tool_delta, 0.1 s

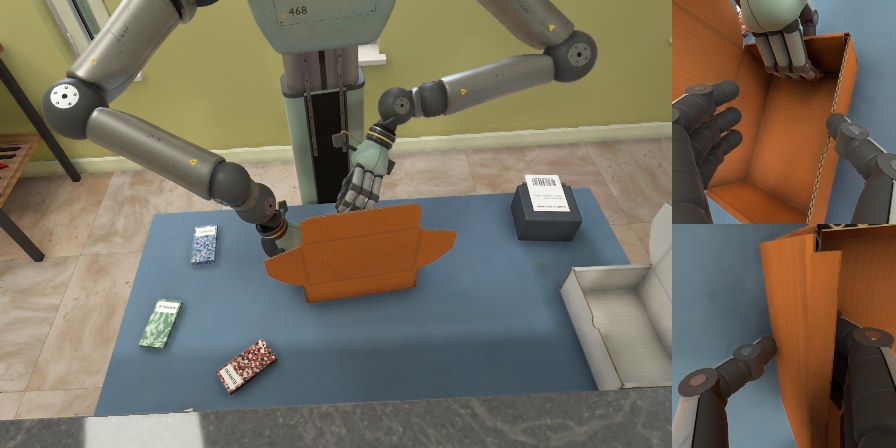R -119 834 575, 28 96 5, 95 -28 12, 12, tips 0 -14 143, 23 15 146, 0 15 146, -23 16 146. L -19 722 646, -48 62 -62, -29 56 78, 69, tips 0 44 145, 23 -43 146, 0 -43 146, -23 -43 147. Base. Camera 858, -4 77 64, 100 6 0

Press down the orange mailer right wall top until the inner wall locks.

R500500500500500500488t500504499i500498499m500498499r500498499 L510508513512516474501t500500500i500500500m500500500r500500500 B500500500
